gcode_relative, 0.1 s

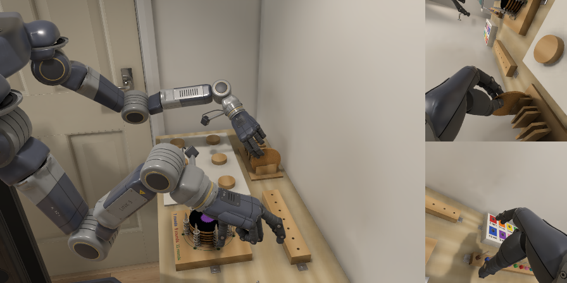R 540 -335 179, 21 -5 -98, 95 -22 21, 96, tips 15 -12 123, 24 106 124, 6 107 125, -10 40 66, -21 39 60. L 682 104 95, 57 -18 -81, 10 98 -15, 1, tips 15 -39 125, 24 -55 125, 7 -55 126, -10 -40 60, -21 -39 55. Base. Camera 402 -830 704, 12 86 -50, 99 -15 -3

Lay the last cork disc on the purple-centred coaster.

T2 G91 G1 X-0.4 Y0.0 Z9.2 A0.0 B0.0 C0.0 S0.0
